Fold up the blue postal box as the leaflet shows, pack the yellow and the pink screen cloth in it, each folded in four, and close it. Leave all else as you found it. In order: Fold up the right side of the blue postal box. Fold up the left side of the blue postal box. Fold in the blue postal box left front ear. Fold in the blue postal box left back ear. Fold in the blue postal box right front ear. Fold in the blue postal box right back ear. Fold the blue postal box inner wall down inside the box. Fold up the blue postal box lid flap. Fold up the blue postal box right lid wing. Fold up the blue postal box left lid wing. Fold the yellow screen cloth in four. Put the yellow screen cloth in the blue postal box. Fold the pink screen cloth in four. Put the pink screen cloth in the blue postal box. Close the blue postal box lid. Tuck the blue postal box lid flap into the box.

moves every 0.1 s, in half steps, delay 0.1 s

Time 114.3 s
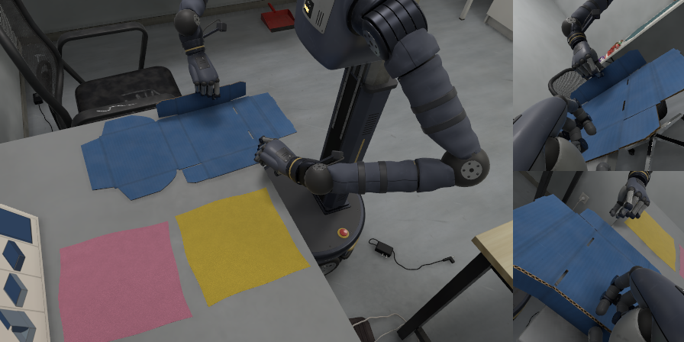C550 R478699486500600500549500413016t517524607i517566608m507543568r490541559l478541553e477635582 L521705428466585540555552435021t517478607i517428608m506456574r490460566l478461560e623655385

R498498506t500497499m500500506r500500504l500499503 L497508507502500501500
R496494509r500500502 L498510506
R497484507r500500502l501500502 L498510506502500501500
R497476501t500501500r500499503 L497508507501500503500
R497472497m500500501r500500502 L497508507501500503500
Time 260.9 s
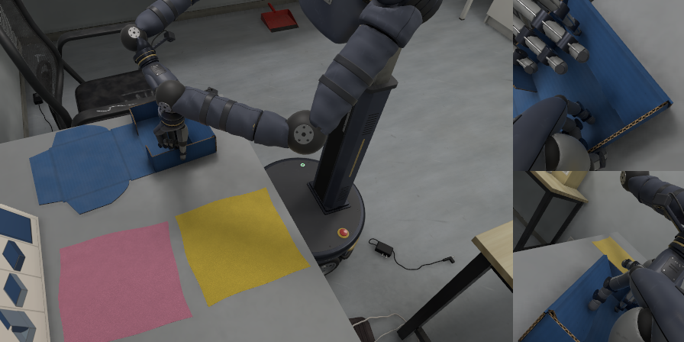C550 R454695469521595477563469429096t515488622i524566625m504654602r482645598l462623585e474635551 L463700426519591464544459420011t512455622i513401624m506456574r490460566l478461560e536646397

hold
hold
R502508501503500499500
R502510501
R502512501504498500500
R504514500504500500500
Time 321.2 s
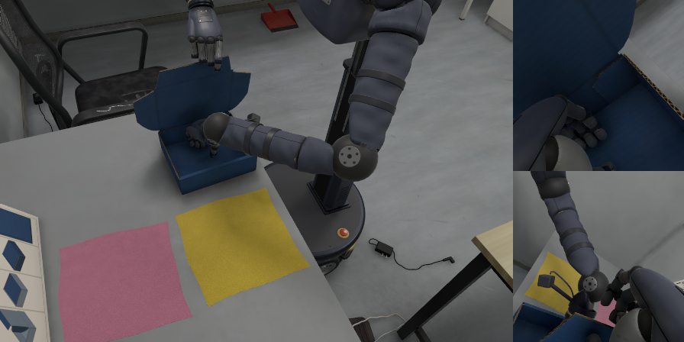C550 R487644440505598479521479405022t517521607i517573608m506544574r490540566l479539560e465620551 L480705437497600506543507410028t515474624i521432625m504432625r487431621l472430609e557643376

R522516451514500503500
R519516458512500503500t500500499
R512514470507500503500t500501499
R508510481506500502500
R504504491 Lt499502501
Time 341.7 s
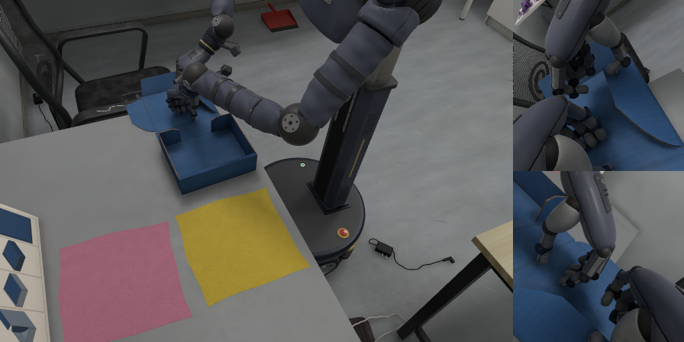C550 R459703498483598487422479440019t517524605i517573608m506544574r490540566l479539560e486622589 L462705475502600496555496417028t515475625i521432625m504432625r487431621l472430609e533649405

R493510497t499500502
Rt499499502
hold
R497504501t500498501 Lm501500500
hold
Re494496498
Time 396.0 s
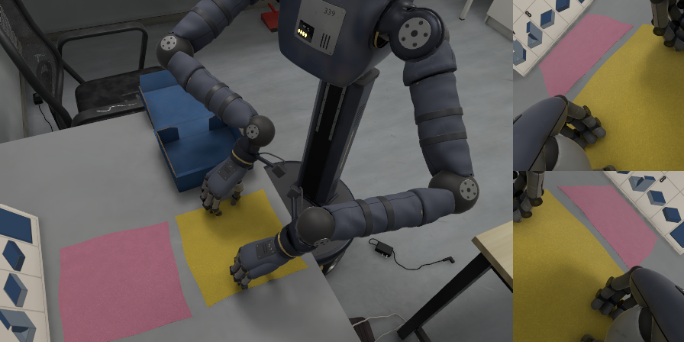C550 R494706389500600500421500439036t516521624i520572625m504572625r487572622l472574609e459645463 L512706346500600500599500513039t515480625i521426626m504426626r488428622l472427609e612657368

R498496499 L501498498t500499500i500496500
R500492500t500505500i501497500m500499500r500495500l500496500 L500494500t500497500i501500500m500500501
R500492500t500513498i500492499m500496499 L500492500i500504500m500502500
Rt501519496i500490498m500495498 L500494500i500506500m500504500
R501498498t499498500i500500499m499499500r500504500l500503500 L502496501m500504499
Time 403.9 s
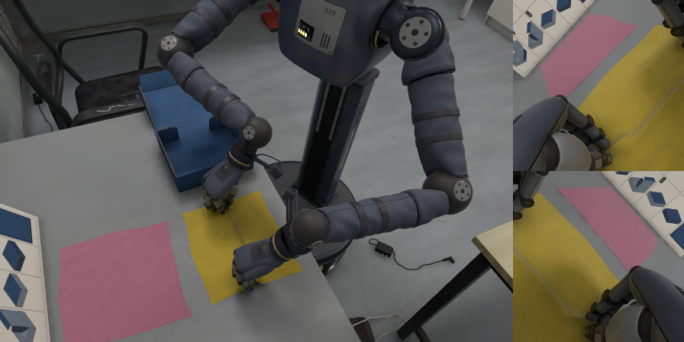C550 R492706387500600500421500439000t515537625i522551626m504553626r487547622l472550609e459646463 L509706344500600500599500513000t515460626i521445627m504449626r488453621l472452610e609658367

Ri499498499m500494499 Lt500488496i500507497m500504498
R497510501t501509498i499495499m500498499 L503512499t501479493i499511496m500506497
Rt502517495i499491497m501497498 Lt502473489i499514494m500507496
Rt503525491i499487495m501495497
R497512501t503525490i498486494 Lm501506497
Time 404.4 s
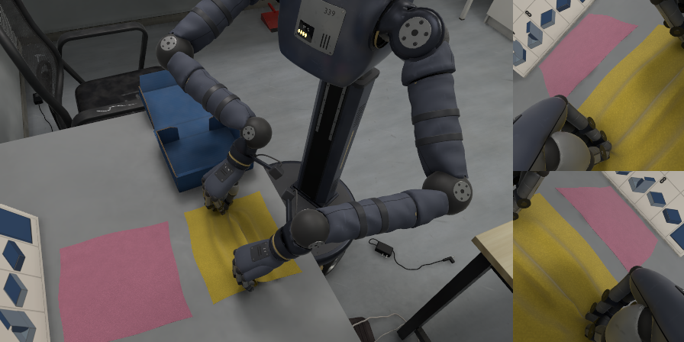C550 R492706387500600500421500439000t515538625i522551626m504552626r487547622l472549609e459646463 L509706344500600500599500513000t515453624i523449626m503451625r488453621l472452610e609658367

Rm500493496
hold
R497510503 Lt502481492
Rm501493497 L501512498
R497512503
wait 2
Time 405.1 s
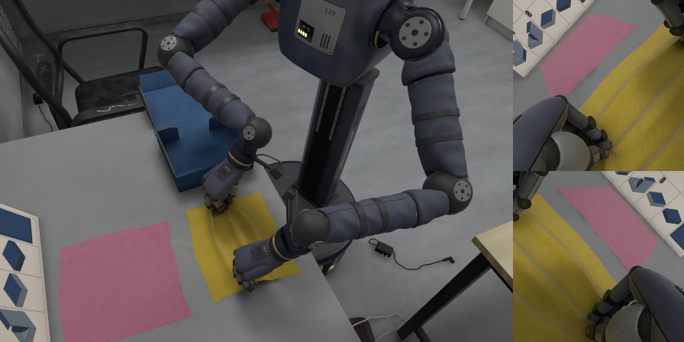C550 R492706387500600500420500439000t514538625i519552626m504551626r487547622l472549609e459646463 L509706344500600500599500513000t515453624i523448626m504451625r488453621l472452610e609658367

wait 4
L501510498
hold
L501512498
hold
hold
R497508501 L501508498
R497504501 L501502498
R497496501 L501494498
R497486503 L501486498
R497476501 L501478498
R497472501 L500472500
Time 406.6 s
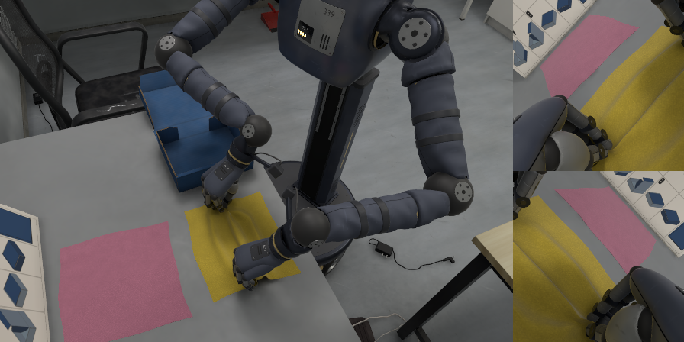C550 R491703388500600500420500439000t514538625i519552626m504551626r487547622l472549609e458645463 L509703344501600501599499513000t514452624i523448626m504452625r488453621l472452610e609657367

R499470502 L500470500
R500472500 L500472500
R500476500 L498476499
R500478500 L498478499
R498484499 L500482500
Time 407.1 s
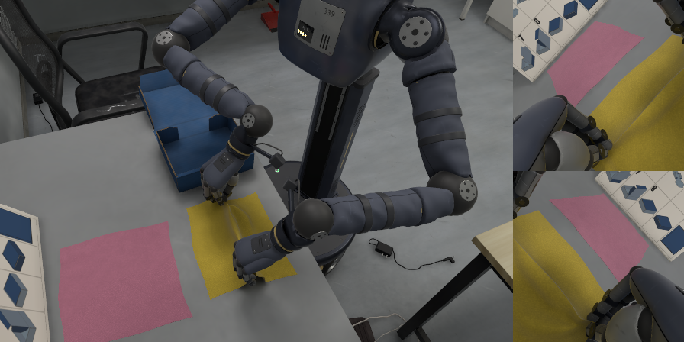C550 R491696388500600500420500439000t514538625i519552626m504551626r487547622l472549609e457642463 L509696344501600501599499513000t514452624i523448626m504452625r488453621l472452610e609654365

R498490499 L500490500
L500496500
R500498500
hold
hold
R500496500 L500496500
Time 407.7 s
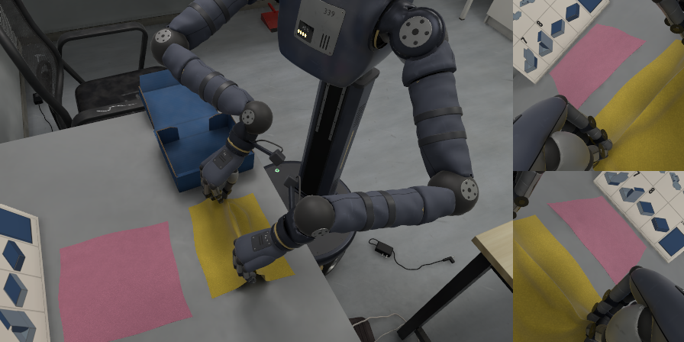C550 R491694388500600500420500439000t514538625i519552626m504551626r487547622l472549609e456641462 L509694344501600501599499513000t514452624i523448626m504452625r488453621l472452610e609654365

R498490499e494486498 L498490499
R496484500e494484498 L496484498
R496478500 L496478498
R494472498 L494472498
R494468498 L494468498
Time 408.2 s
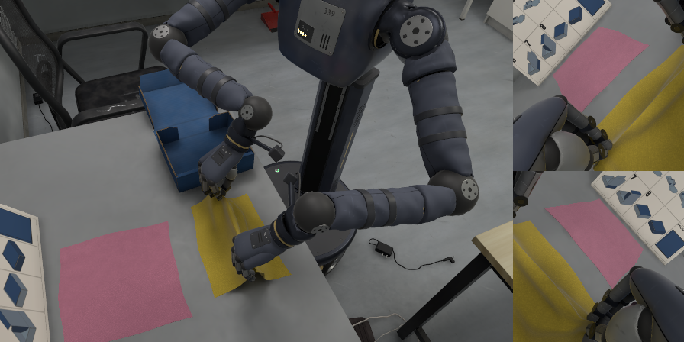C550 R490688387500600500420500439000t514538625i519552626m504551626r487547622l472549609e455638462 L508688343501600501599499513000t514452624i523448626m504452625r488453621l472452610e608652364

R494468498 L494468500
R492470499 L493468497
R493468497 L494468498
R494468498 L494468498
R494468498500498500500 L494468498
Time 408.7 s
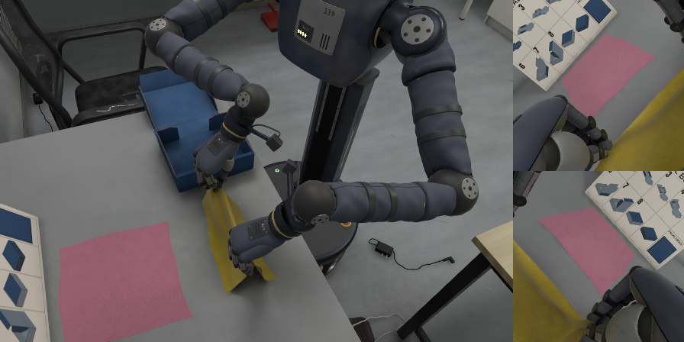C550 R488681387500600500420500439000t514538625i519552626m504551626r487547622l472549609e454634462 L507680343501600501599499513000t514452624i523448626m504452625r488453621l472452610e606649362

R493468497 L493468497
R494470498e495478496 L494472498
R496476500 L494474498
R496482498 L496480498
R498488499 L498488499
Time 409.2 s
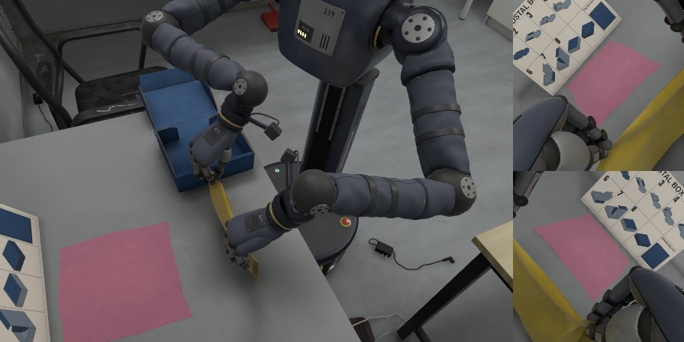C550 R487673386500600500421500439000t514538625i519552626m504551626r487547622l472549609e452630461 L505673342501600501599499513000t514452624i523448626m504452625r488453621l472452610e603647360

R498494499 L500494500
hold
hold
hold
hold
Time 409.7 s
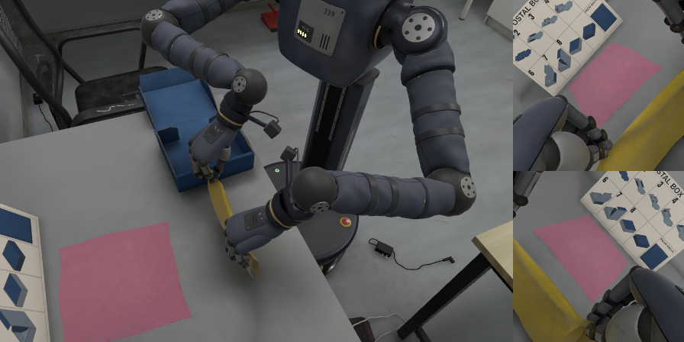C550 R487672386500600500421500439000t514538625i519552626m504551626r487547622l472549609e452629461 L505672342501600501599499513000t514452624i523448626m504452625r488453621l472452610e603647360

hold
hold
hold
L500500500
hold
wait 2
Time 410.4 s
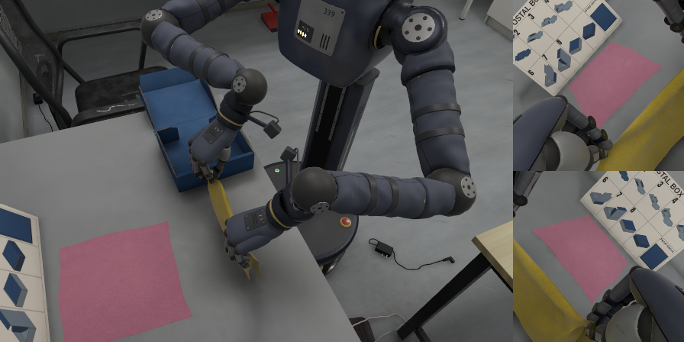C550 R487673386500600500421500439000t514538625i519552626m504551626r487547622l472549609e452629461 L505672342501600501599499513000t514452624i523448626m504452625r488453621l472452610e603647360

hold
hold
hold
hold
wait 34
R504502502 L504502502499500502500
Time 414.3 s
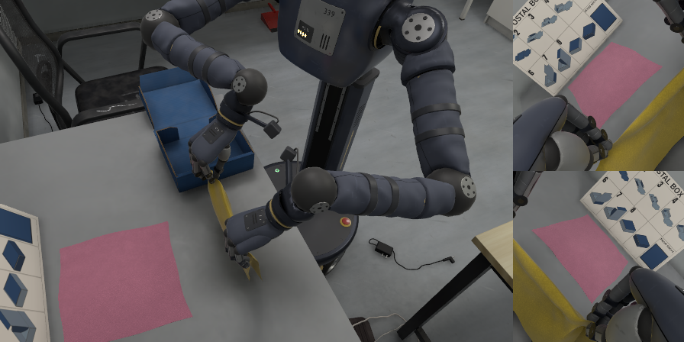C550 R487673386500600500421500439000t514538625i519552626m504551626r487547622l472549609e452629461 L505672342501600501599499513000t514452624i523448626m504452625r488453621l472452610e603647360

R509504506499500502500 L509506504
R516508509 L517508507
R522514509 L520512508501500503500
R526518511499500502500 L526516511
R528518511 L528518511499500502500
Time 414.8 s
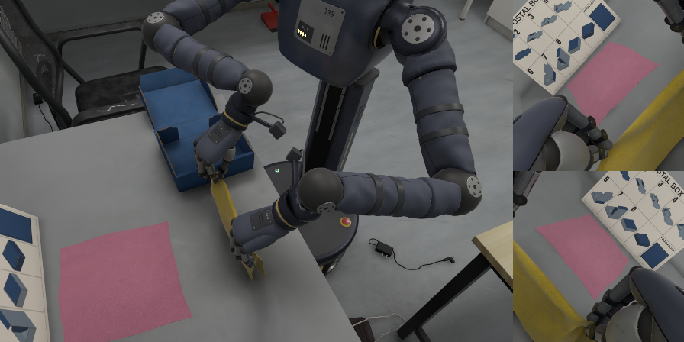C550 R490675387499600500421499439000t514538625i519552626m504551626r487547622l472549609e454632460 L509675344499600501599501513000t514452624i523448626m504452625r488453621l472452610e609648361

R527520513497500501500 L527520513499500502500
R527522513497500503500 L527522513501500503500
R527524513 L527524513501500503500
R525524512499500502500 L525524512498500504500
R525524512499500502500e512510492 L526524511
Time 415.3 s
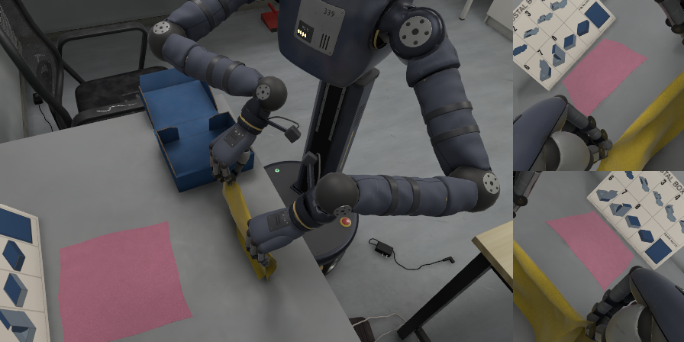C550 R499682391496600498421496439000t514538625i519552626m504551626r487547622l472549609e457637459 L517681347496600500599504513000t514452624i523448626m504452625r488453621l472452610e619648364

R525524512499500502500 L525524512499500502500
R525524512498500504500 L525524512501500503500
R525526512498500504500 L526524511500500504500
R523524512497500503500 L523524512
R523526512 L523526512498500504500
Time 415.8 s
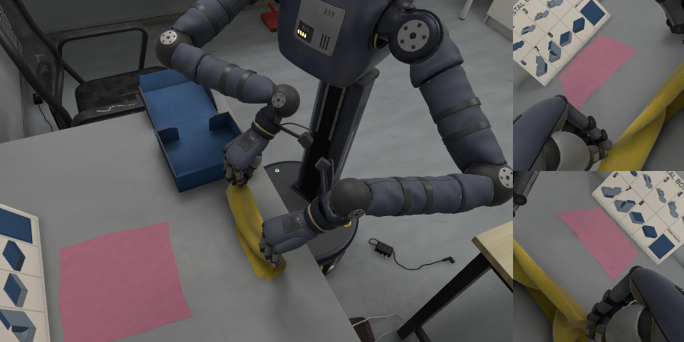C550 R505688394494600496421493439000t514538625i519552626m504551626r487547622l472549609e461641457 L523688350494600500599506513000t514452624i523448626m504452625r488453621l472452610e629647368

R523526512497500503500 L524526510500500504500
R523526512 L524526510500500504500
R523526512498500504500 L525526512
R523526512498500504500 L525526512498500504500
R523526512497500503500 L523526512498500504500
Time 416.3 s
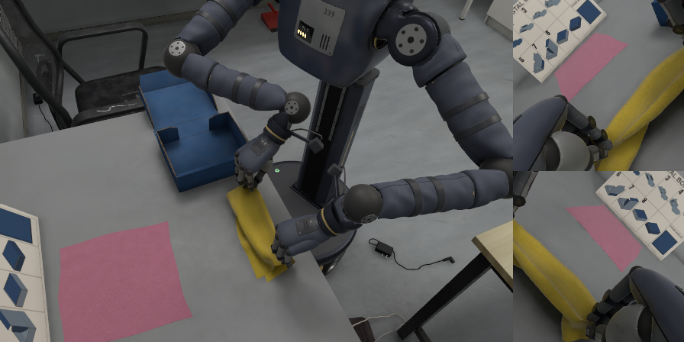C550 R511695397491599494422489439000t514538625i519552626m504551626r487547622l472549609e466646456 L530695353490600499599510513000t514452624i523448626m504452625r488453621l472452610e637644371

R523526512 L523526512500500504500
R523526512499500502500e523536507 L526524511
R525524512497500503500e527546513 L526524511498500504500
R523520512497500503500e526540511 L523522512498500504500
R519516512e522532509 L519518512
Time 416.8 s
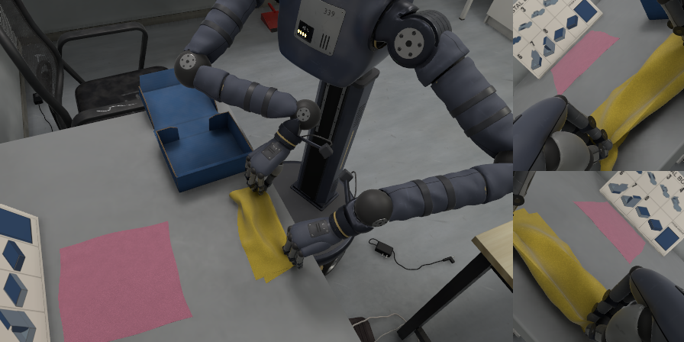C550 R518702400488599491422486439000t514538625i519552626m504551626r487547622l472549609e472655457 L536702356486599498598514513000t514452624i523448626m504451625r488453621l472452610e644640374

R514512508499500502500e516524509 L514512508501500503500
R509508506e512518507 L510508506
R505504504
hold
Lt503483492
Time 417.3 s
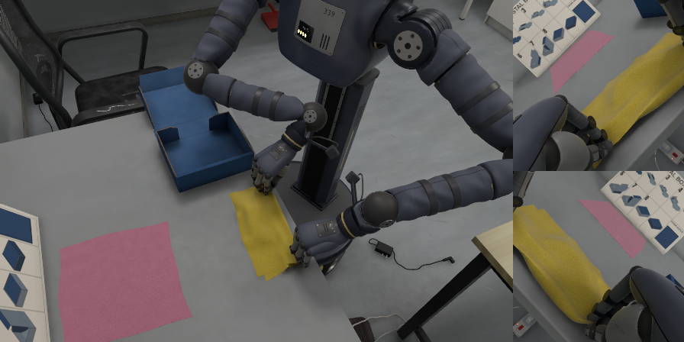C550 R521704402487599491422484439000t514538625i519552626m504551626r487547622l472549609e475659459 L539704358485599499598515513000t515451623i523447626m504452625r488453621l472452610e645638375

R500502500
hold
hold
hold
hold
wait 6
